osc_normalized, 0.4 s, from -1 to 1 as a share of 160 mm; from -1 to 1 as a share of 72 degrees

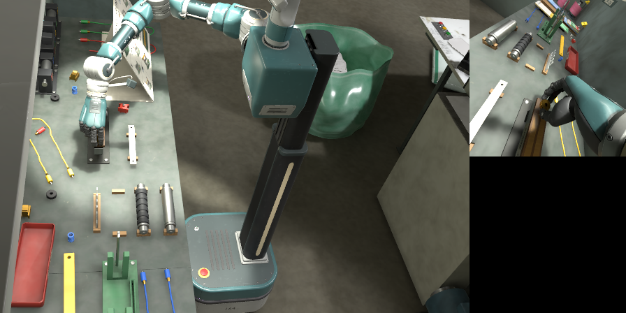R 546 -6 93, 0 -1 -100, 16 99 -1, 18, tips 16 31 124, 24 64 125, 7 64 125, -10 40 63, -21 39 57. Base. Camera 574 1259 1389, -25 -65 -72, -97 18 18

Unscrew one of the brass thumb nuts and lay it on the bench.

[-0.001, 0.000, 0.000, 0.001, 0.000, 0.465, 0.93, -0.007, -0.019, 0.010, 0.002, 0.004, 0.002, -0.004, 0.004, 0.004, 0.001, 0.000, -0.017, -0.003, -0.001, -0.011, 0.000, 0.000, 0.000]
